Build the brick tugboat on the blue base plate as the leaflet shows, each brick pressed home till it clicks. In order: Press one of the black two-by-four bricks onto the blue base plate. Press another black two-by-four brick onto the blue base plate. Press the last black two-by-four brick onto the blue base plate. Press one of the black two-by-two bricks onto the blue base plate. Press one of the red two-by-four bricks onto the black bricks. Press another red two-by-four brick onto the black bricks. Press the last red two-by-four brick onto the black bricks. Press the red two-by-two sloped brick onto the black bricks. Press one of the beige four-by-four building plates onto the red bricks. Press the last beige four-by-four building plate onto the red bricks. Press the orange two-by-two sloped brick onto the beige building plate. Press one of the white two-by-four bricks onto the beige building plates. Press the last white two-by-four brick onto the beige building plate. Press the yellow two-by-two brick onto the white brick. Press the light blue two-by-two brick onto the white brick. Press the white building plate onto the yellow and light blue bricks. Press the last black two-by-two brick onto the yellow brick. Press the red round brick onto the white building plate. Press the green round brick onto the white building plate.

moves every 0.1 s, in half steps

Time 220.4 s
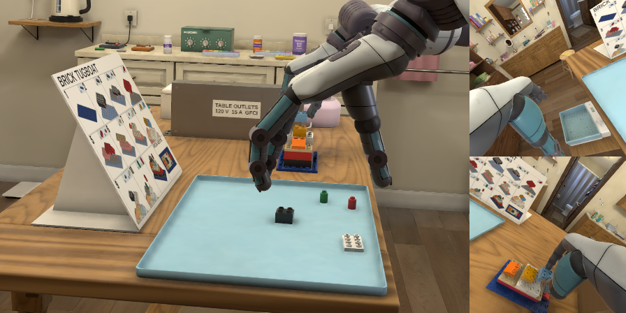C513 R545584719496600500401496513012t521537653i524582654m509556578e684535746 L529561476501600501600499508119t522514652i530370654m506370654e644533407

R502522499
R499524498
R498522496500502500500
R500516496
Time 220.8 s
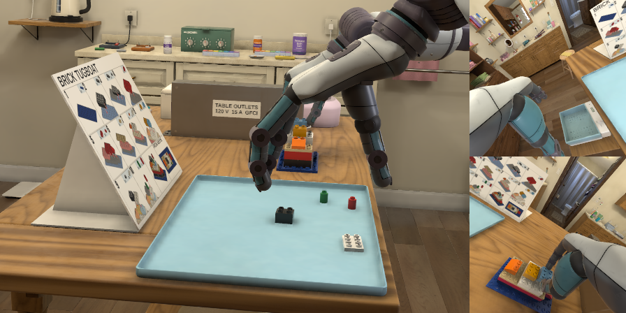C513 R545589718496600500401496514012t521537653i524582654m509556578e684537746 L529561476501600501600499508119t522514652i530370654m506370654e644533407

R501510497
R500506500t504523493
R500504500
hold
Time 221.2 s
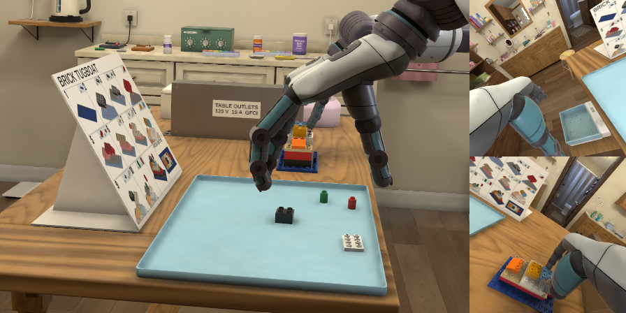C513 R545590718496600500401496514012t522537653i524582654m509556578e684537746 L529561476501600501600499508119t522514652i530370654m506370654e644533407

hold
R500508500
R500514500
R500518500
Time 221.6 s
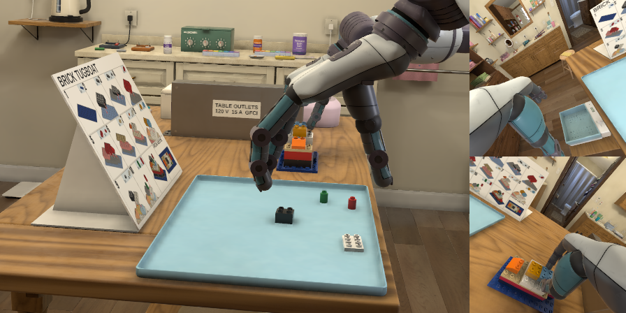C513 R545591718496600500401496514012t522537653i524582654m509556578e684537746 L529561476500600501600499508119t522514652i530370654m506370654e644533407

R498522501
R498522501498500496500
R498526501499500494500
hold
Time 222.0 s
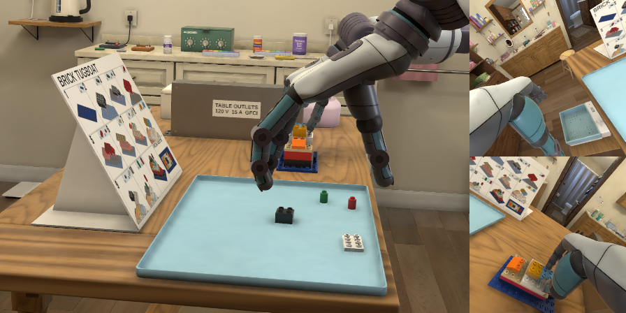C513 R545591718497600500401497514012t521537652i524582654m509556578e683537746 L530561476500600501600500508119t522514652i530370654m506370654e644533407

Rt502523493
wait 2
R499516503t501512497i501488497
R499510503t501500500i500499500
R499504503t500499500i500501500e500494500
